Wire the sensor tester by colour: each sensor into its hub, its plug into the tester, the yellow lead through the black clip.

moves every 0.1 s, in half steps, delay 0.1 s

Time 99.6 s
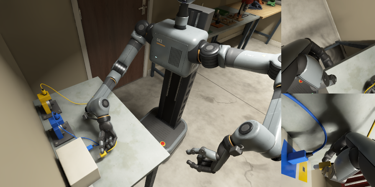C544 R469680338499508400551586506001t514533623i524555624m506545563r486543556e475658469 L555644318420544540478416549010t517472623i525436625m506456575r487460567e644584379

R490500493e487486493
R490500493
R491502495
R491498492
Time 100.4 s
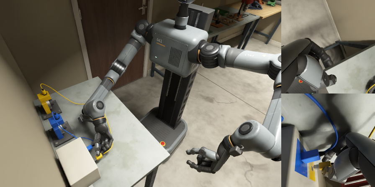C544 R465680335500507400551586506001t514533623i524555624m506545563r486543556e474655465 L555644318420544540478416549010t517472623i525436625m506456575r487460567e644584379

R490498493
R490500493
R490500493
R488500492
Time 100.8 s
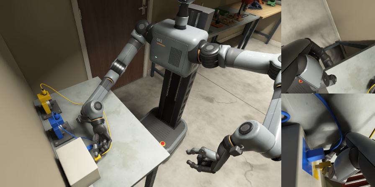C544 R464680333500507400552585506000t513533623i524556624m506545563r486543556e474653463 L555644318419544540478416549010t517472623i525436625m506456575r487460567e644584379

R487498491
R485498489
R485498489
R485500486
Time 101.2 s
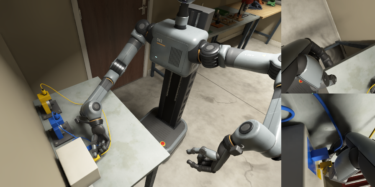C544 R462680333500507400552585506000t512535622i524556625m506545563r486543556e474652462 L555644318419544539478416549010t517472623i525436625m506456575r487460567e644584379

R500500500
hold
hold
hold
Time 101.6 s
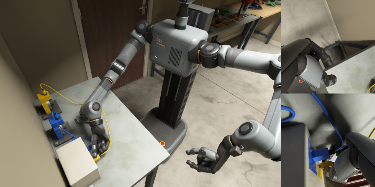C544 R462680332500507400552585506000t512535622i524555624m506545563r486543556e473652462 L554644318420544540478416549010t517472623i525436625m506456575r487460567e644584379

hold
hold
hold
Rt507514496i499483493m500500501r500500501
Rt506506499i500493497m500499505r500498504
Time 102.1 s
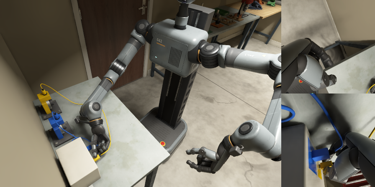C544 R462680333500507400552586506000t512535622i524555624m506545563r486543556e473652462 L554644318420544540478416549010t517472623i525436625m506456575r487460567e644584379

Rt505497501i500505500m500501507r500500506
Rt505494501i501509500m500500509r500498508
Rt505494501i501509500m500500507r500498507
R500500500t503495501i501507500r500499505
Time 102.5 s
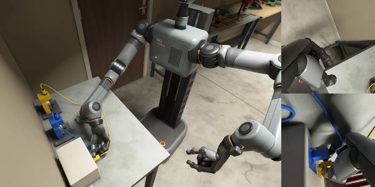C544 R462680333500507400551586506006t516530623i525562625m506544572r487541564e473652462 L555644318420544540478416549010t517472623i525436625m506456575r487460567e644584379

Ri500502500r500500504
hold
R501500501503504500500i500499500
R504498501506508503500
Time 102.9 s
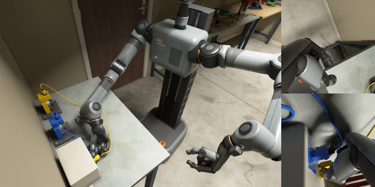C544 R462680333499507400551586506010t517528623i525565625m506544575r487540568e473652462 L555644318419544540478416549010t517472623i525436625m506456575r487460567e644584379

R510498504510516507500
R514496505515524511500t500499500r500500499
R519496506519526512500t499500500
R519496506519528512500t499501500
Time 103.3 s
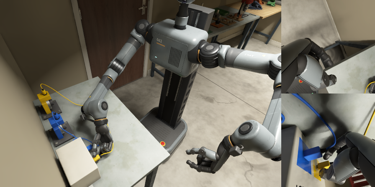C544 R464680333485516402547588507011t518527624i525565625m506544575r487540568e471651464 L554644318420544540478416549010t517472623i525436625m506456575r487460567e644584379

R520496505519530512500r500500499
R519496506519530512500
R516496506516526509500t500501500
R513498504512520508500
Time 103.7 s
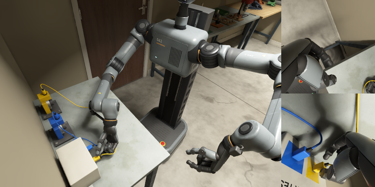C544 R467680335464526411541591510010t517528624i525565625m506544575r487540567e470647460 L554644318420544540478416549010t517472623i525436625m506456575r487460567e644584379

R509498502507512504500
R504498501504506501500
hold
hold
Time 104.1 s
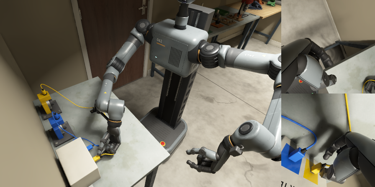C544 R469680336456529415539591511010t517528624i525565625m506544575r487540567e471645457 L555644318420544540478416549010t517472623i525436625m506456575r487460567e644584379

R499502499
R499502499499500501500t500503500i500499501
R501502499t500506500i500496501
hold
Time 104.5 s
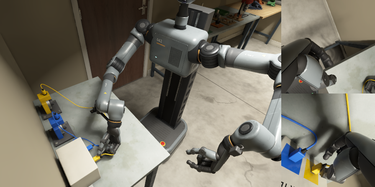C544 R468680335456529415539592511008t517529624i525565625m506544575r487540567e471645457 L555644318420544540478416549010t517472623i525436625m506456575r487460567e644584379

Rt500505500i500493500
Rt500500499i499493499
Ri499493499
Rt500499500i499493500
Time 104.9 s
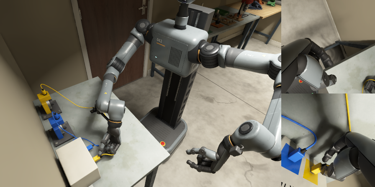C544 R469680335456528415539592511001t517533624i524557625m506544575r487540567e471645457 L555644318420544540478416549010t517472623i525436625m506456575r487460567e644584379

hold
Rt500499500i499494499
Rt500505499i499493498
Rt501510497i499490496m500500498r500500498
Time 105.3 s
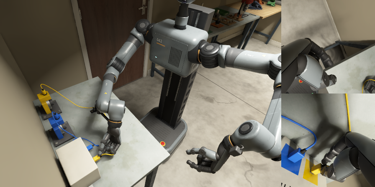C544 R469680335456529415539592511000t517532624i524552625m506544575r487540567e471645457 L555644318420544540478416549010t517472623i525436625m506456575r487460567e644584379

Rt502514496i499487494m500500497r500500497
hold
Rt502512497i499488495m500500497r500500497
R499498501t502509498i499492497m500500497r500500497
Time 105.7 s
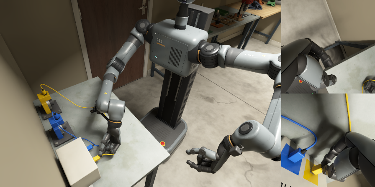C544 R469680335456529415539592511000t516536623i523547623m506544572r487540564e471645457 L555644318420544540478416549010t517472623i525436625m506456575r487460567e644584379

R494498503i499491496m500500497r500500497
R490498502t502510497i499490495m500500497r500500497
R487496499t502510497i499488495m500500497r500500497
R486496495m500500497
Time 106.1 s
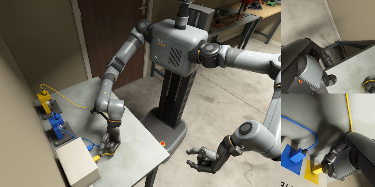C544 R468680336456529415539591511000t516539622i524548624m506544568r487540560e471645457 L555644318419544540478416549010t517472623i525436625m506456575r487460567e644584379

R483496492m500500497r500501498
R481496488t503509497i499486494m500500497
R478496485m500501498r500501499
R478496485r500501499
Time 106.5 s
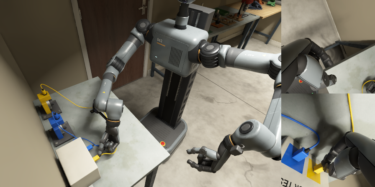C544 R467679336456529415539591511000t515541622i524549624m506544564r487541558e471644457 L555644318419544539478416549010t517472623i525436625m506456575r487460567e644584380

R478496485
R474496484
hold
hold
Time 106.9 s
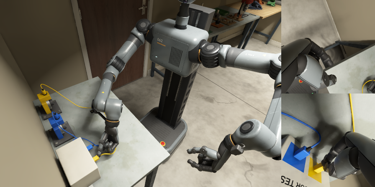C544 R466679335457530415540591512000t515543621i524550625m506545564r487542557e471644456 L555644318419544539478416549010t517472623i525436625m506456575r487460567e644584380

hold
R490502493
R501504501r500501499
R504504504t502502499i499492496m500499502r500500502
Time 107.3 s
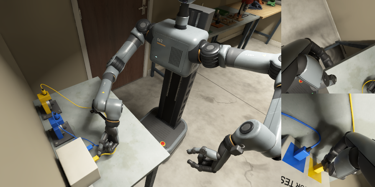C544 R466679335456529415539591511000t516542622i524549624m506545564r487542557e471644457 L555644318419544539478416549010t517472623i525436625m506456575r487460567e644584380

Rt502494501i501506500m500500506r500499505
Rt502488502i502518502m500499510r500496508
R503500497500500500500i502518502r500498507 L503500500
Rt500491501m500500505r500500505
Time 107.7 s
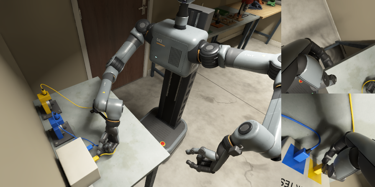C544 R467679336456529415539591510000t517534623i524557624m506544571r487540563e470645458 L554644318420544540478416549010t517472623i525436625m506456575r487460567e644584379

Rt500496500m500500502
Ri500501500
hold
R499500501 L499500501
R497500503
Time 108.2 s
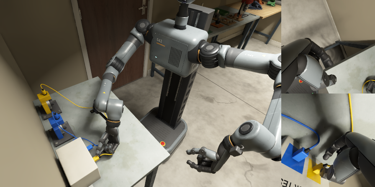C544 R467679335456529415539591510010t517528624i525565625m506544575r487540566e471644457 L555644318420544540478416549010t517472623i525436625m506456575r487460567e644584379

R498498509
R498496517
R496490531
R493482546
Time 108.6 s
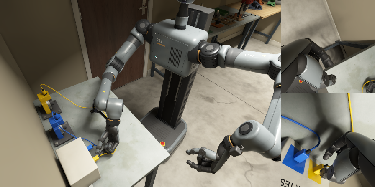C544 R467679337456529415539591510010t517528624i525565625m506544575r487541567e469645459 L555644318420544540478416549010t517472623i525436625m506456575r487460567e644584380

R491472560500496503500
R490466570502492504500
R483464571502484510500
R475468569503478514500
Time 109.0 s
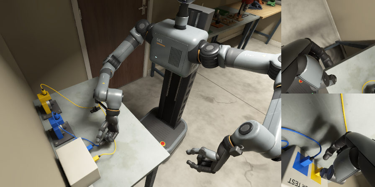C544 R465674349458528414537592512010t517528624i525565625m506544575r487541567e463647470 L555644318419544540478416549010t517472623i525436625m506456575r487460567e644584379

R469474569504472517500
R466476569505470518500
R463476569504470520500
R465476568504470520500 L500498500
